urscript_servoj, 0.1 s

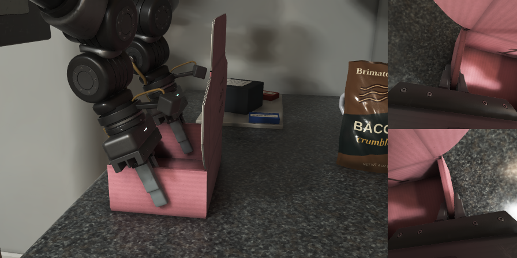R joints 91 18 -117 107 -58 -30 -16, 540 -117 34, 40 7 -91, 19 -98 0, 10. L joints 93 7 -121 111 -70 -30 24, 499 109 32, 40 7 -91, 18 -98 0, 10. Torso joints 843. Base. Camera 787 -645 333, -32 89 -31, 94 34 0
servoj([1.5807, 0.3089, -2.0357, 1.8618, -1.0161, -0.5249, -0.2716]) # right
rq_move(233) # right
servoj([1.6208, 0.1223, -2.1123, 1.9334, -1.2197, -0.5180, 0.4249]) # left
rq_move(233) # left
set_torso([0.843])
set_base([0.000, 0.000, 0.0000])

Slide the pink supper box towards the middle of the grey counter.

servoj([1.5824, 0.2781, -2.0360, 1.7139, -0.9589, -0.4469, -0.3857]) # right
rq_move(194) # right
servoj([1.6207, 0.1637, -2.1055, 1.8220, -1.1595, -0.4811, 0.2736]) # left
rq_move(196) # left
set_base([0.000, 0.000, 0.0001])
